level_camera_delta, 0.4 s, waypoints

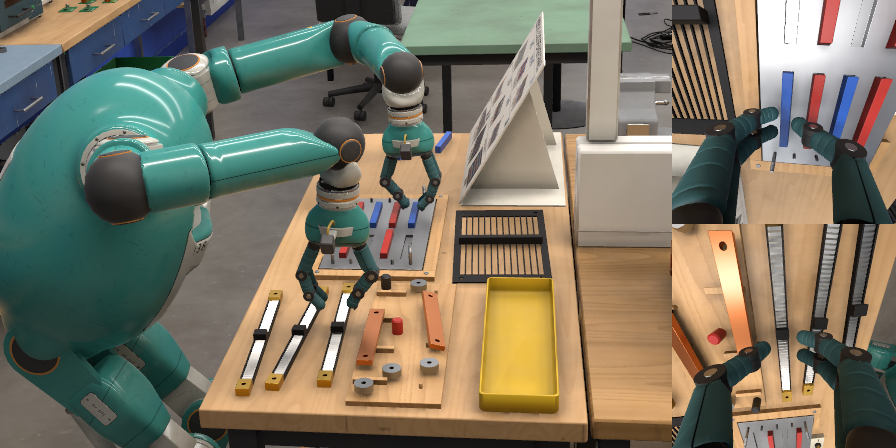R -41 718 1444, -7 100 2, -99 -7 14, 28, tips 0 -24 145, 12 22 147, -12 22 147. L 96 737 1854, 6 100 0, -99 6 16, 13, tips 0 17 145, 12 -14 146, -12 -14 146. Base. Camera 779, -2 39 92, 100 6 0

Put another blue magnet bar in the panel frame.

R500500500500500500501t500500500i500500500m500500500 L500465573500503501503t500501500i500498500m500497500 B500500500
